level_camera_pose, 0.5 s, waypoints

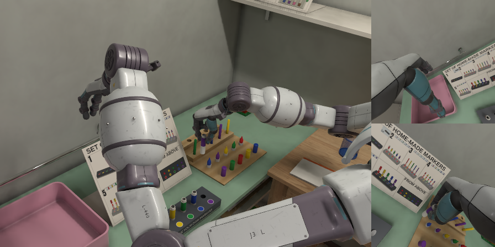R 119 849 1228, 1 100 1, -79 0 61, 5, tips 21 39 153, 24 74 155, 9 55 78. L -192 585 908, 0 100 0, 77 0 -64, 119, tips 22 14 152, 30 -130 154, 6 -130 154. Base. Camera 1050, 3 54 84, 100 -6 0
R530712557501600501421500561005t500500500i500500500m500500500 L452646477500600500577500436119t500500500i500500500m500500500 B500500500

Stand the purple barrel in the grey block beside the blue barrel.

R530719517500600501416500554000t501509498i501492498m500500501
